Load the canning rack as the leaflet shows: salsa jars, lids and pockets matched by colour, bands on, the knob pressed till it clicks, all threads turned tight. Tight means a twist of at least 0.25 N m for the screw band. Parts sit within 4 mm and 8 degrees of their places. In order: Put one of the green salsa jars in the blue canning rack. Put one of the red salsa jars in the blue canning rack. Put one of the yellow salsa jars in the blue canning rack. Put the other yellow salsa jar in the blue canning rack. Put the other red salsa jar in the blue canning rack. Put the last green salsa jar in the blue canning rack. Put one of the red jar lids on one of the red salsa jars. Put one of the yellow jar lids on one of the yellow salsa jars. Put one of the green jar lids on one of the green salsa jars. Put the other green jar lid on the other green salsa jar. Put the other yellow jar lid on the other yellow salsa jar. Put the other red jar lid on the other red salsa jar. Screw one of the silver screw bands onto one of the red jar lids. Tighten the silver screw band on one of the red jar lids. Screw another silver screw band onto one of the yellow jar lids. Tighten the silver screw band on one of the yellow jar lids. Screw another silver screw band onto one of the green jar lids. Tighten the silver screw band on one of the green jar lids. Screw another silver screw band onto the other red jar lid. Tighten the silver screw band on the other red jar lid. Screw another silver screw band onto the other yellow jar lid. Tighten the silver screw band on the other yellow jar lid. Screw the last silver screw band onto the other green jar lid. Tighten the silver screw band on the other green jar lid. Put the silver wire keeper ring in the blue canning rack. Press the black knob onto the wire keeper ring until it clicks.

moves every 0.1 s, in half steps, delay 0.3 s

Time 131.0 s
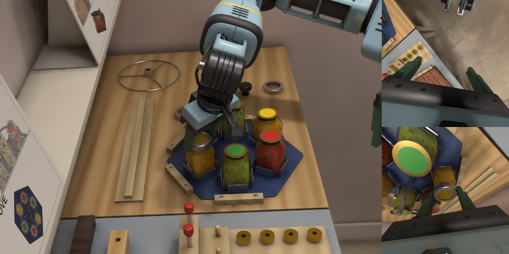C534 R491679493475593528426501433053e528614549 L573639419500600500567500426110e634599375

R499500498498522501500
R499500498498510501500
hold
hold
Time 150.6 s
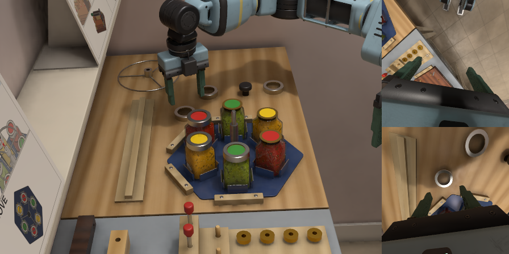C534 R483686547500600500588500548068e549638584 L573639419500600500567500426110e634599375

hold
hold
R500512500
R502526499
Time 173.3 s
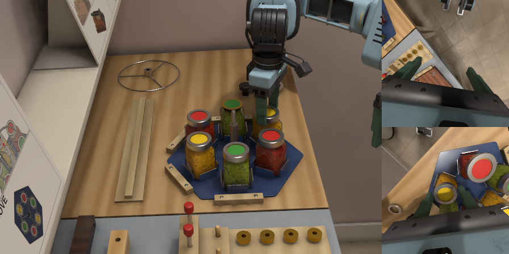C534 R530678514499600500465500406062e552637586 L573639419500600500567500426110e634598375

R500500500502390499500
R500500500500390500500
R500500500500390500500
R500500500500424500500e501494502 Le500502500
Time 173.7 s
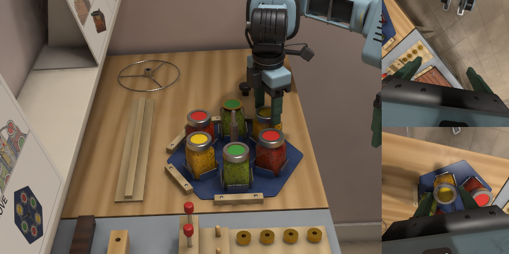C534 R530678514500600500548500412062e552637586 L573639419500600500567500426110e635598375

R500500500500470500500
hold
R500498500500500500500
R500500500500500500486
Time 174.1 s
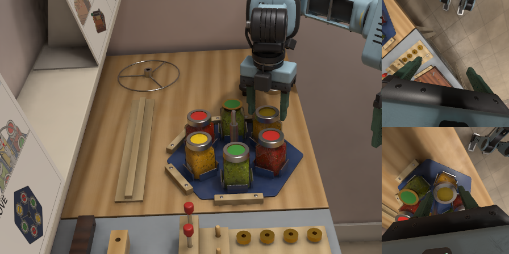C534 R530678514500600500592500460062e552637586 L573639419500600500567500426110e635598375

hold
hold
hold
hold
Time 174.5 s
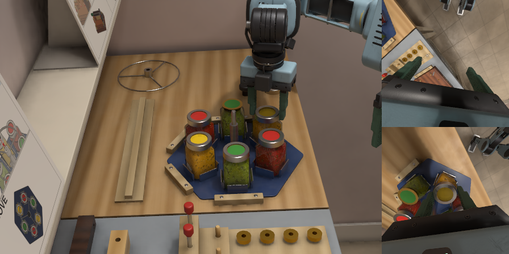C534 R530678514500600500592500460053e552636586 L573639419500600500567500426110e634598375

R500500500500534500494
R500502500500580500500
R500502500500604500500
R500502500500610500500
R500502500500612500500
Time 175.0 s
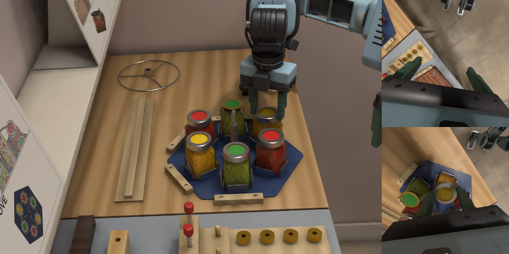C534 R530678514500600500583500444053e552636586 L573639419500600500567500426110e634598375

R500502500500612500500
R500502500501612502500
R500502500501612502500e501494502 Le502500499
R500502500500612500500
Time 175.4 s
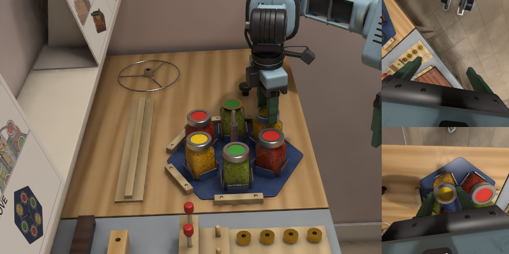C534 R530678514500600500513500401053e552637586 L573639419500600500567500426110e634598375

R500502500500610500500
R500502500500602500500
R500502500501588502500
R500502500501570502500
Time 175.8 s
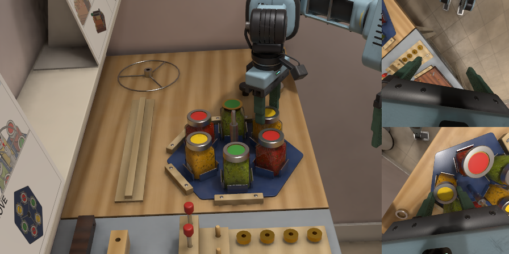C534 R530679514500600500434500425053e552636586 L573639419500600500567500426110e635598375

R500502500500556500500
R500502500500538500500
R500500500500520500500
hold
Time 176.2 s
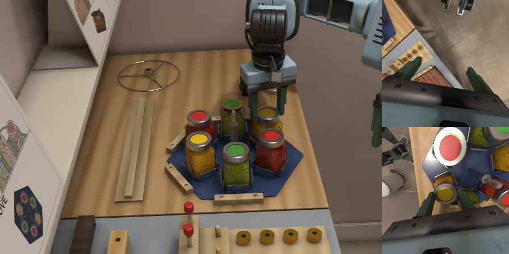C534 R530679514500600501403500474053e552637586 L573639419500600500567500426110e635598375

hold
R501500502500504500510
hold
hold
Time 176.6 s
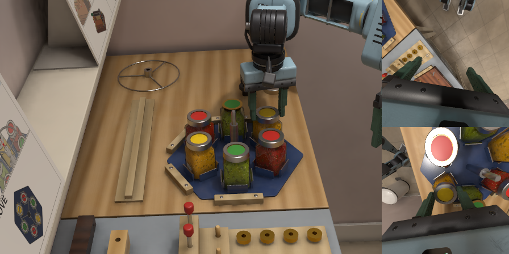C534 R530679514500600501401500486053e551637586 L573639419500600500567500426110e634598375

hold
R499498498
R499490498
R499482503500498500500
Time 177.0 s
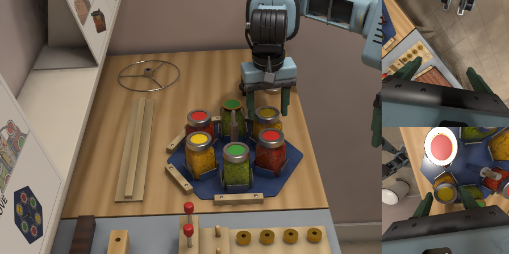C534 R530679514500600501401500487063e552637586 L573639419500600500567500426110e634598375

R501480509500494500500
R504482521500482500504e517500513 Le500502500
R508486551500458500500
R513492577500438500500
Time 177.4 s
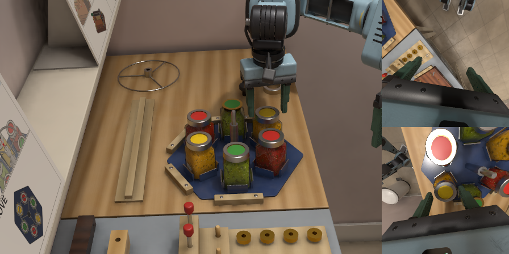C534 R530676515500600501401500486063e551637586 L573639419500600500567500426110e634598375

R513500589500428500500
R515508592502426499500
R516514589502426499500e590530538
R514518590500424500500e592526530
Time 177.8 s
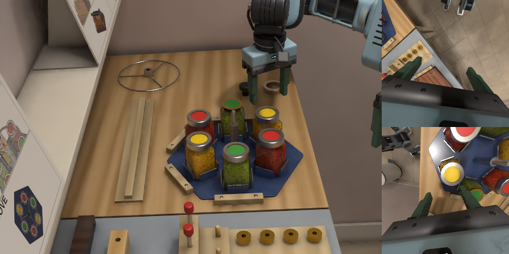C534 R532674527499600500412499452067e561640592 L573639419500600500567500426110e634598375

R514520590500426500500e594512526
R514522588502428499500e592500523
R513526586502428499500e584506514
R513530586502426499500e581514509
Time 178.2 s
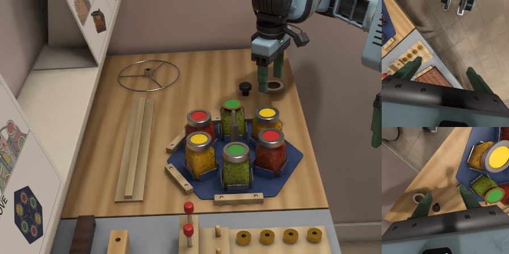C534 R535677547500600499452499412067e581647601 L573639419500600500567500426110e634598375

R513534581502430499500
R513538574500438500500
R509534553501456502500
R504526528503474501500
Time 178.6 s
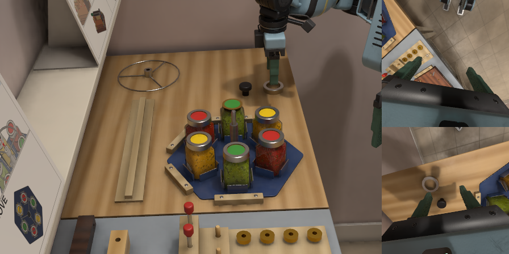C534 R539683566500600500505500400067e600648604 L573640419500600500567500426110e635598375

R502516511
hold
R500500500500500500500
hold
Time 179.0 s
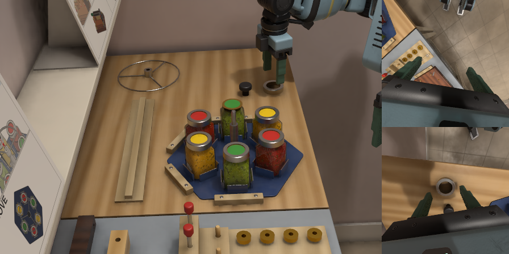C534 R541690576500600500533500406067e610651603 L573639419500600500567500426110e634598375

hold
R499508498
R498522497
R499532498
R500536500
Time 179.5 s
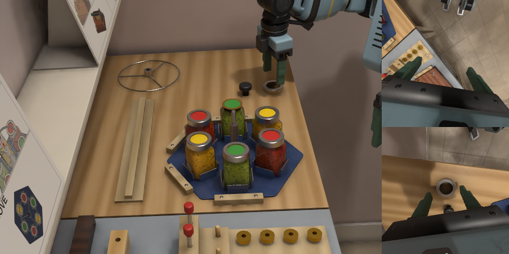C534 R541690576500600500533500406067e611651603 L573639419500600500567500426110e634598375

R500528500
R500516500500498500477
hold
R500502500
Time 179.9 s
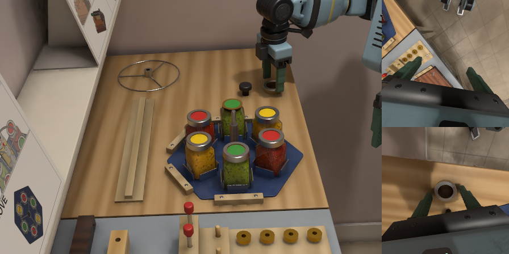C534 R540697576500600500533500406067e611652603 L573639419500600500567500426110e634598375

hold
hold
R500494500
R500484500
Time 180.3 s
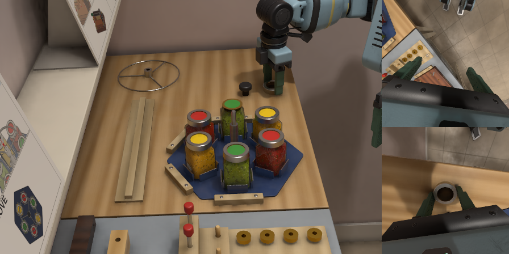C534 R540699576500600500534500406053e611653603 L573639419500600500567500426110e634598375

R497476495500494500500
R494472490500482500500
R488468477500458500500
R481462465500432500500
R475462456499418498500
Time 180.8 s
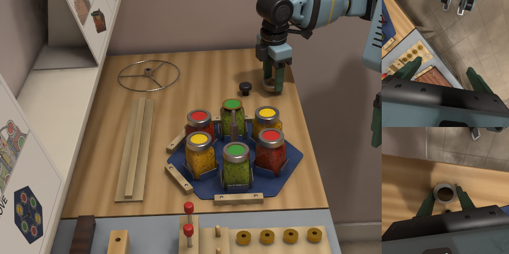C534 R540696575500600500535500406053e611652603 L573639419500600500567500426110e634598375

R474468455499414498500
R474472455500412500500
R475474456500412500500
R474474455500412500500e447484495
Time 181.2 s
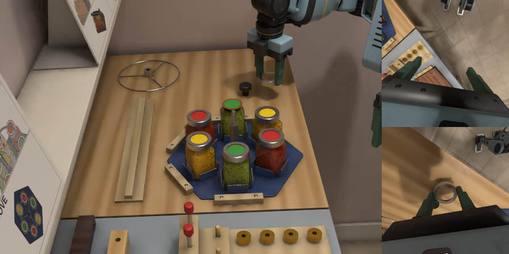C534 R536688569500600500573500432053e602649604 L573639419500600500567500426110e634598375

R474476455500412500500e445484492
R474478455500412500500e447482491
R474480455500412500500
R473480456500412500500
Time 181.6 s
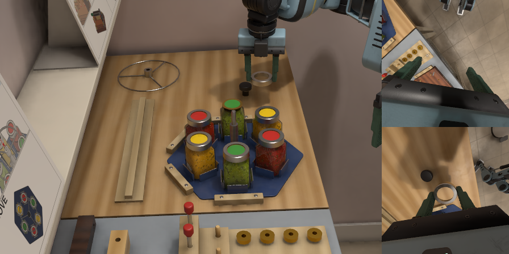C534 R530681559500600500600500493053e590646603 L573639419500600500567500426110e634598375

R474480455500412500500
R475482456500412500500
R475484456500412500500
R474486455499412498500e450484477
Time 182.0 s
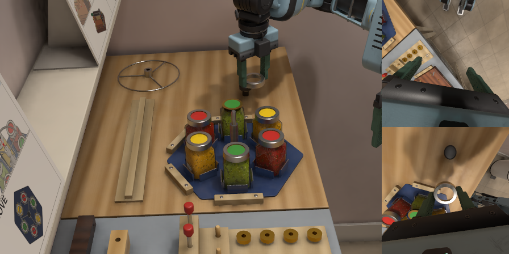C534 R524677549500600501582500558053e577643600 L573639419500600500567500426110e634598375

R474486455500412500500e455484476
R474488455498412501500e456484475
R474490455498412501500
R476496458500416500500
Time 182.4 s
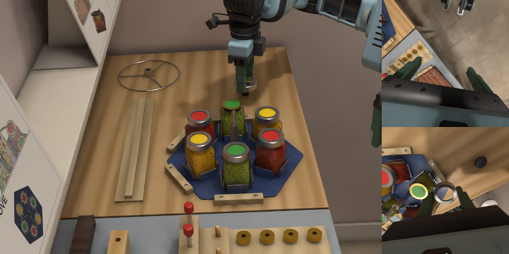C534 R519673539500600500527500596053e566640595 L573639419500600500567500426110e634598375

R478500464500424500500
R484506475500444500500
R490510485500468500500
R497510492498486501500
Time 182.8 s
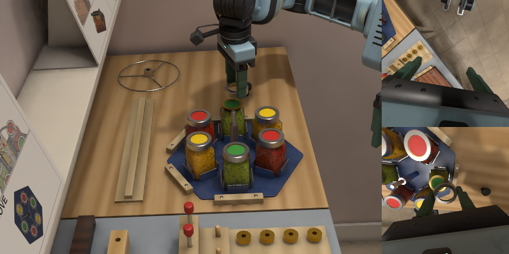C534 R513671530500600500462500592053e556637589 L573639419500600500567500426110e634598375

hold
R500500500500500500500
hold
R500500500
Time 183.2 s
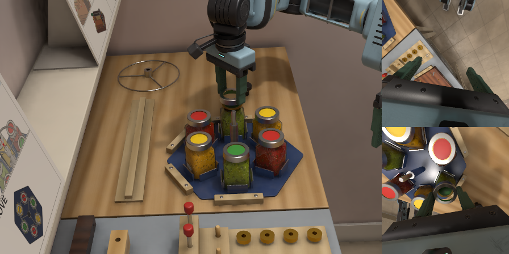C534 R510673526500600500437500578053e553636587 L573639419500600500567500426110e634598375

R501508502
R501520502
R501524502
R500518500
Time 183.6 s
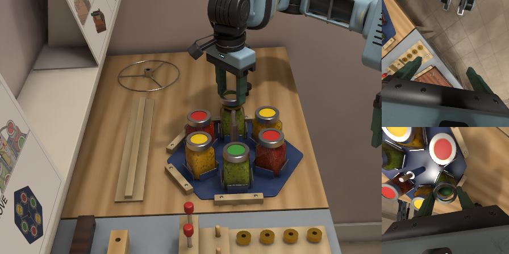C534 R510673526500600500437500578053e553636587 L573639419500600500567500426110e634598375

R500510500500534500500
R500504500501582502500
R500500500501608502500
R498500501501614502500e497496499
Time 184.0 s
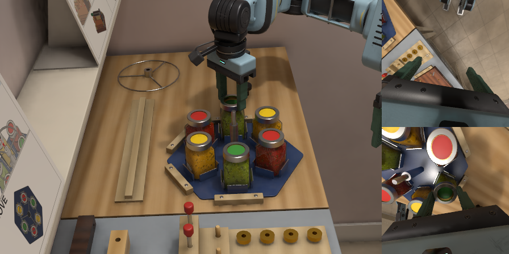C534 R511677526500600500437500578053e553637588 L573639419500600500567500426110e634598375

R499500503501614502500
R499500503503614501500
R499500503502614499500
R501500502502614499500e498496501
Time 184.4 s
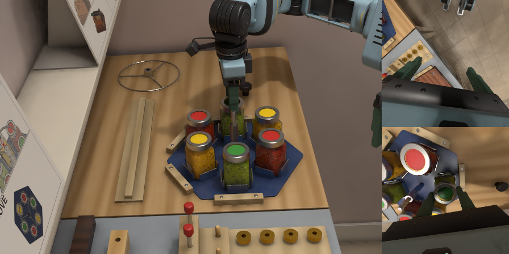C534 R511677526500600499504501600053e554637588 L573639419500600500567500426110e635598375

R501500502503614501500
R501500502503616501500
R501500502502614499500
R501500502500614500500
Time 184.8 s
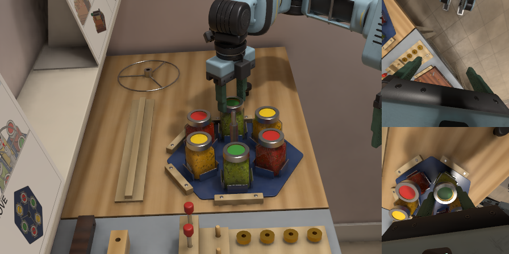C534 R510678526500600500579501561053e554637588 L573639419500600500567500426110e635598375

R501500502500614500500e500494500 Le501500502
R501500502500614500500
R501500502500614500500
R501502502500614500500
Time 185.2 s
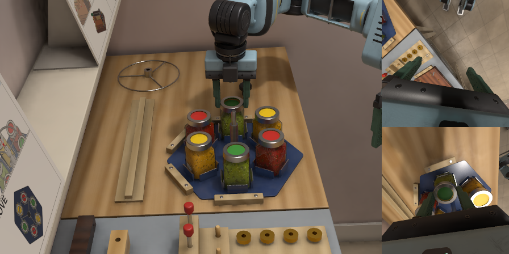C534 R511678526500600500598501478053e553637587 L573639419500600500567500426110e635598375

R500502500500614500500
R500502500500614500500
R500502500500614500500e499498503
R500502500500614500500 Le497504499
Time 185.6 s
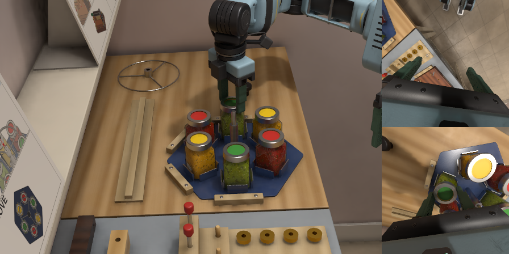C534 R511678526500600500546500411053e553636588 L573639419500600500567500426110e635598375

R500500500500614500500
R500500500501614502500
R500500500501614502500
R500500500499614503500e502498503
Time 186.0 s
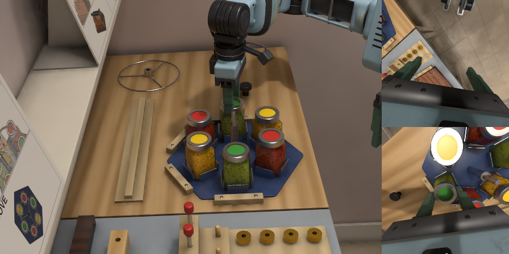C534 R511678526501600500462500408053e553636587 L573639419500600500567500426110e635598375

R500500500499602503500
R500500500500586500500
R498500501500564500500
R500500500500548500510
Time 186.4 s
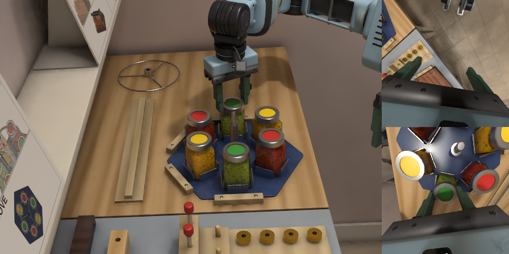C534 R511678526500600500405500469053e553637588 L573639419500600500567500426110e634598375

R500500500501528502509
R500500500501510502500
hold
R500500500500498500500
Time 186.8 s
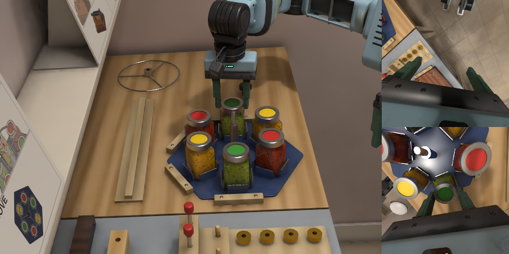C534 R511678526500600499402501521059e554637588 L573639419500600500567500426110e634598375

R500500500500468500500
R500500500500426500500e500494500 Le500502500
R500498500500404500500
R500498500500398500500
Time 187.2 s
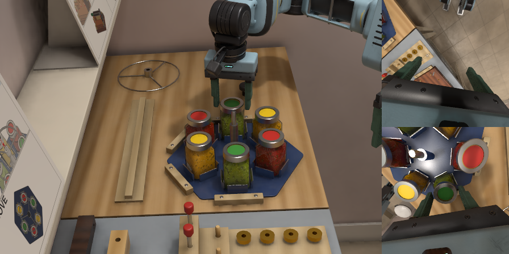C534 R511678526500600500403500525062e554637588 L573639419500600500567500426110e634598375

R500498500500396500500
R501502502502398499500
R500502500502398499500
R500500500500396500500e498496501
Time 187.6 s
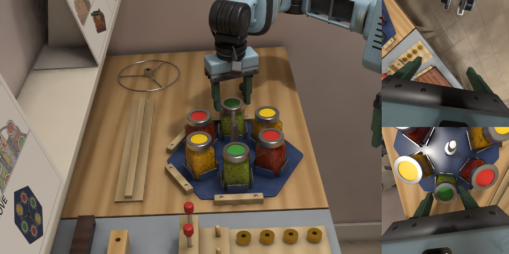C534 R511678526500600500408500460062e554636588 L573639419500600500567500426110e634598375

R500500500499396498500
R501500502501396497500
R500500500500398500500
R500500500500398500500
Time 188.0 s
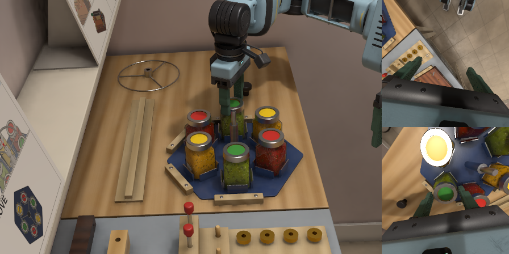C534 R511678526500600500463500407062e553636588 L573639419500600500567500426110e634598375

R500500500500398500500
R498500501500398500500e498496501
R500500500500428500500
R500500500500472500500
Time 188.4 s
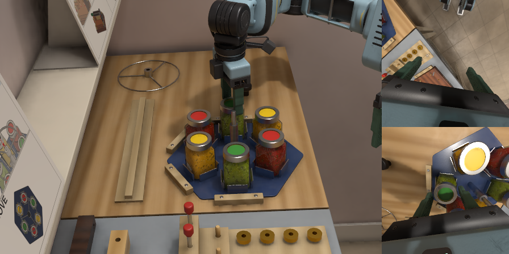C534 R511678526501600500540500408062e553637587 L573639419500600500567500426110e634598375

hold
R500500500500500500500
R500500500500500500486
hold
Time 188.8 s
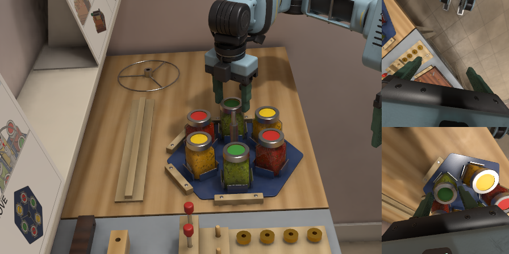C534 R511678526500600500580500441062e553636587 L573639419500600500567500426110e634598375

hold
hold
R500500500500502500492
R500500500500536500500
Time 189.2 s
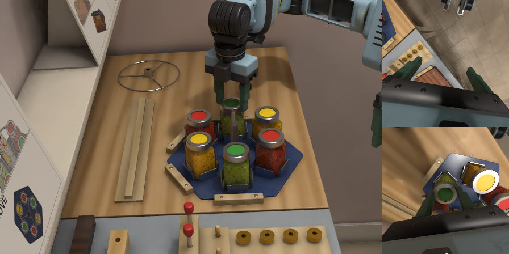C534 R511678526500600500580500441053e553636587 L573639419500600500567500426110e634598375

R500500500500582500500
R500502500500610500500
R500502500500616500500
R498502501500616500500e501494502 Le500502500
R499500503500616500500
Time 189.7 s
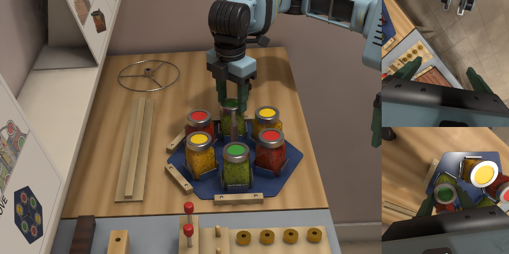C534 R511678526501600500559500419053e553637587 L573639419500600500567500426110e634598375

R499502503501616502500
R499502503501616502500
R499502503503618501500
R499502503502618499500
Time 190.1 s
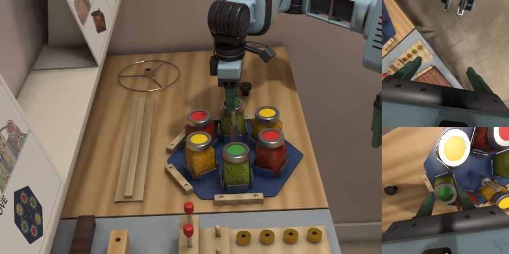C534 R511678526501600500475500403053e554636588 L573639419500600500567500426110e634598375

R501502502500604500500e499496503
R501502502500588500500
R501502502502572499500
R501502502502556499500
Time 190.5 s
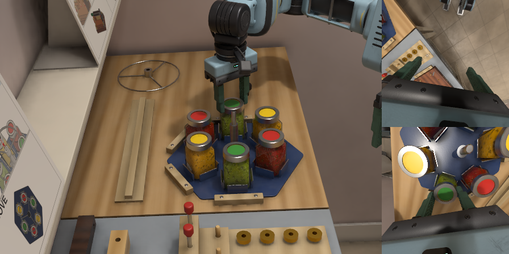C534 R511678526500600499409500459053e554637588 L573639419500600500567500426110e634598375

R501500502500536500500
R501500502500518500500
hold
R500500500500502500504
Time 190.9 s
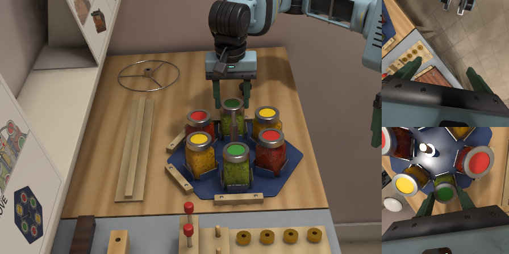C534 R511678526500600500401500512054e554636588 L573639419500600500567500426110e634598375

hold
R500500500500512500500
R500500500500526500500
R500500500500524500500
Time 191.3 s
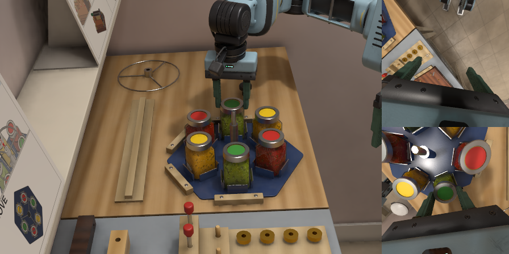C534 R511678526500600499402500519053e554637588 L573639419500600500567500426110e634598375

hold
hold
R500500500500506500510
hold
